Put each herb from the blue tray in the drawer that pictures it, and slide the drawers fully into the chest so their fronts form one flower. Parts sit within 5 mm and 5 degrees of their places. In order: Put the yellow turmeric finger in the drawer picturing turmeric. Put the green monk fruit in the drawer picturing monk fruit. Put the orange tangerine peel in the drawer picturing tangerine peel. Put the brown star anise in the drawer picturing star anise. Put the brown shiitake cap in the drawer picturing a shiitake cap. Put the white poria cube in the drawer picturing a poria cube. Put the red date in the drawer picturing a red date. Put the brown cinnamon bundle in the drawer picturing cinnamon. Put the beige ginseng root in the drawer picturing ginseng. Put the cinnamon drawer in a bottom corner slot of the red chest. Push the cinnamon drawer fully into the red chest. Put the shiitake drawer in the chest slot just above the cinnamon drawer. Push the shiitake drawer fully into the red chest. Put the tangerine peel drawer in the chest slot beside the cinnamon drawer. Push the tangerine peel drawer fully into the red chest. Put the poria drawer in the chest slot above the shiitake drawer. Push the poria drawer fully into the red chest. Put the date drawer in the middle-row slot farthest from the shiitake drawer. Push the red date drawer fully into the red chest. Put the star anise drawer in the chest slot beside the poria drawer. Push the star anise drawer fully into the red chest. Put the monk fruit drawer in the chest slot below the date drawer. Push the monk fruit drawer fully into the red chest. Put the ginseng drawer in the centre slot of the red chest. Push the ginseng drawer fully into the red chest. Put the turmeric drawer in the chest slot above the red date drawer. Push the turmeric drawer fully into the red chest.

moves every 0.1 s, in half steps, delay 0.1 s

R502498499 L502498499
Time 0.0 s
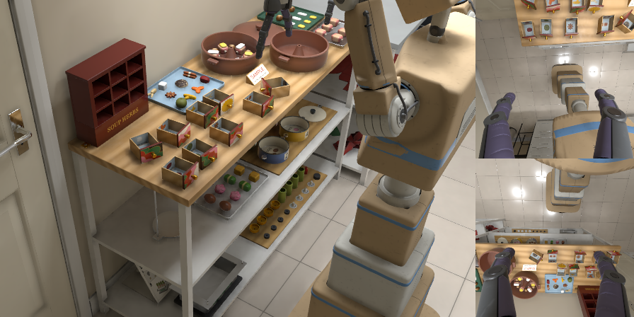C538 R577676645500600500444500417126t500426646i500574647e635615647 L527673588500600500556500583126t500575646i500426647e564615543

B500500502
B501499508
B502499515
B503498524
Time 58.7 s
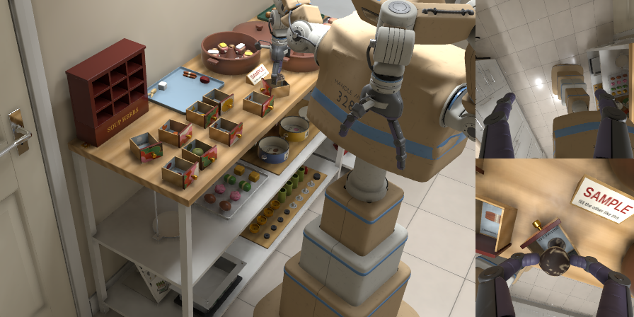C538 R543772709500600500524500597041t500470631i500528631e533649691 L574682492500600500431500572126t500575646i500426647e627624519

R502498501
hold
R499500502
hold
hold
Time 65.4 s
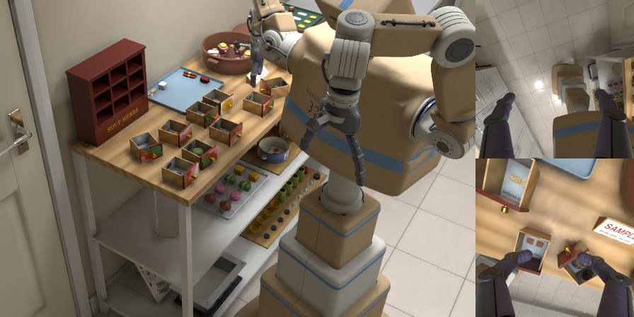C538 R524764696500600500525500597083t500451644i500551644e513644673 L551682479500600500432500574126t500575646i500426647e605625505

Rt500483501i500517501
Rt500490499i500510499
hold
hold
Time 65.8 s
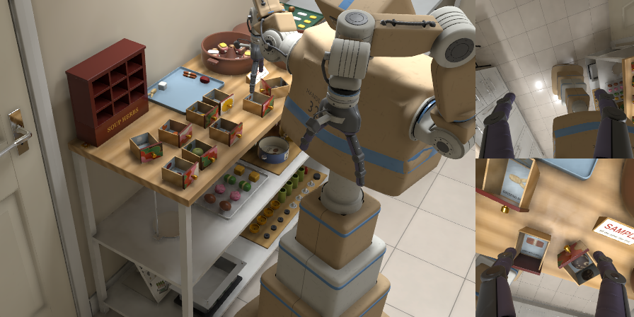C538 R524764696500600500525500597126t500427646i500573647e513644673 L551682479500600500432500574126t500575646i500426647e605625505

R489496501501500502500t500505500i500494500
R472496505501502504500t500513500i500488500
R450496508502502509500t500512500i500488500e473506493
R432498509503502511500t500510500i500489500e465508491
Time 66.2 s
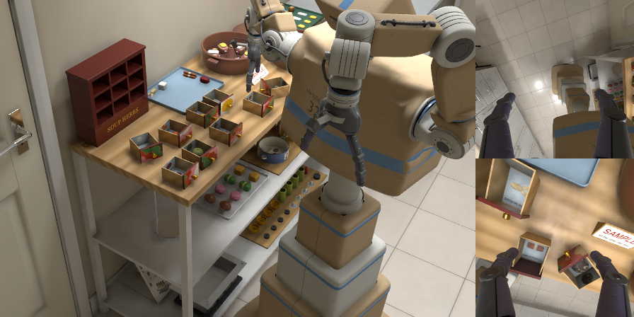C538 R520764697498600501526500597113t500435646i500565647e512643672 L551682479500600500432500574126t500575646i500426647e605625505

R412498512504502516500t500506500i500489500e473506491
R399498515504504518500t500505500i500489500
R397496516504504518500t500505500i500489500
R397496516506504518500t500506500i500489500
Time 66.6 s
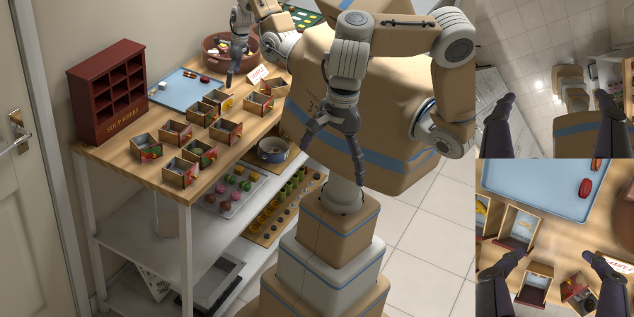C538 R500764700488599503528500596092t500444646i500552647e507645671 L551683479500600500432500574126t500575646i500426647e605625505

R395496516506504518500t500507500i500488500
R395496516506504518500t500508500i500488500
R395496516506504518500t500508500i500488500
R395496516507504520500t500508500i500488500
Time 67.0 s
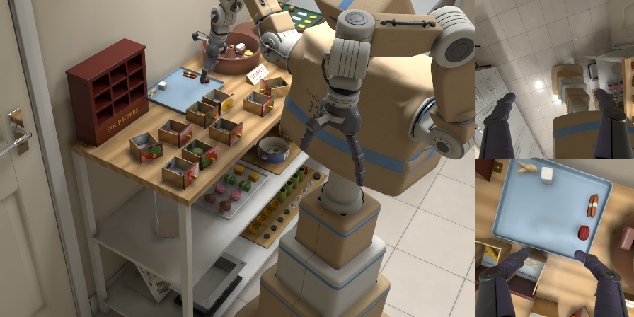C538 R478764703477597507531500595070t500452646i500538647e503647671 L551682479500600500432500574126t500575646i500426647e605625505

R394496518507504520500t500508500i500495500
R395496516506504518500t500508500i500495500
R399498515506502516500t500511500i500496500
R403500514506502516500t500501499i500498499
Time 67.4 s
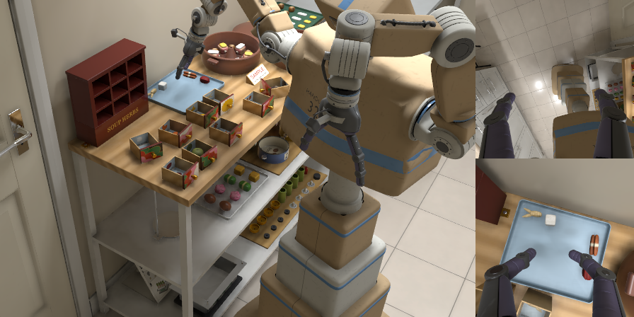C538 R455764707465593512533500594051t500462646i500530647e499651672 L551682479500600500432500574126t500575646i500426647e605625505

R425508511505502514500t500504499i500491498
R446520509503502511500t500505500i500499500
R472528505502502507500t500505500
R489528501t500504500
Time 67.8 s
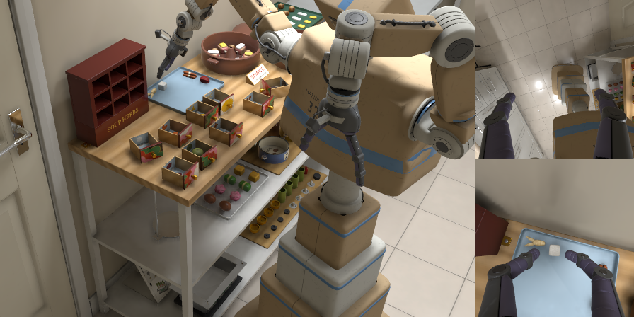C538 R440767709458590515534501594040t500469646i500525646e495658674 L551682479500600500432500574126t500575646i500426647e605624505

R500516500t500502500
hold
R504498501
hold
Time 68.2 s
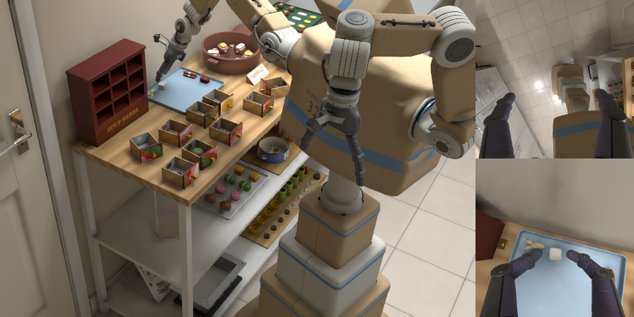C538 R439771709458589515535500594039t500472646i500527647e493662675 L551682479500600500432500574126t500575646i500426647e605624505

hold
R504506501i500499500
R506516502501500502500t500504499i500494498
R506528502t500501500i500499500
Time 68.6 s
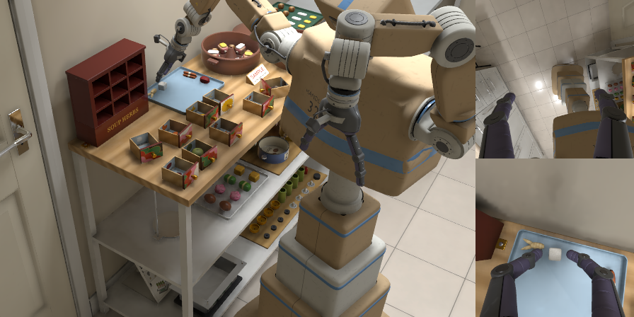C538 R439772710458589516535500594038t500472646i500527647e493663675 L551682479500600500432500574126t500575646i500426647e605624505

R504536499t500504499i500494498
R502532499t500500501i500502501
R502522501
R504510501i500503501
